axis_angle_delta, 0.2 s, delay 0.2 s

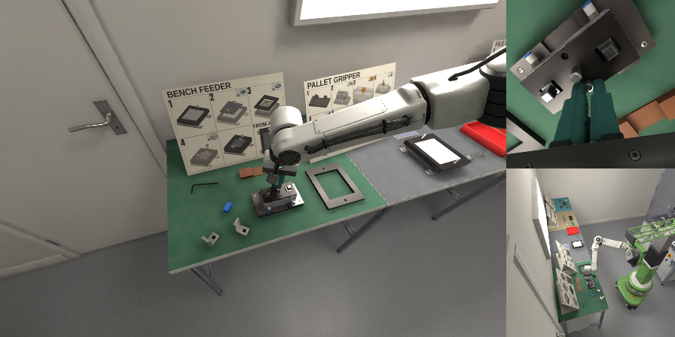R 815 -36 71, 0 0 -100, 52 85 0, 8. Base. Head -22 50. Camera 513 167 573, 59 -23 -77, -37 -93 0

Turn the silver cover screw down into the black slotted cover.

position: -0.2 -0.3 0.1; rotation: 0.00 0.00 -1.00 24.6; gripper: 2.3
head: -0.1 -0.1
